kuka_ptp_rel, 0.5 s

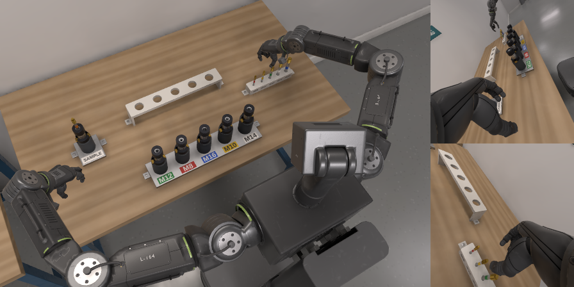R joints 105 55 -119 86 96 -39 8, 610 -296 165, -3 -1 -100, 93 37 -3, 21, tips 13 16 104, 13 63 105, 6 36 62, -9 34 55, -17 33 50. L joints 124 83 -128 75 129 -77 -76, 446 505 206, -2 3 -100, -49 87 3, 51, tips 13 -8 105, 20 -71 105, 5 -71 106, -8 -34 56, -18 -33 50. Torso joints 773. Base. Camera -79 367 1284, 38 -26 -89, -48 -87 5

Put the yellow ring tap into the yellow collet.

R: PTP_REL {A1 -4.26, A2 -0.16, A3 2.25, A4 -2.46, A5 3.93, A6 1.65, A7 -8.74}
R: GRIP(20.4)
L: PTP_REL {A1 -2.17, A2 1.15, A3 1.72, A4 -5.81, A5 0.77, A6 2.24, A7 2.07}
L: GRIP(51.3)
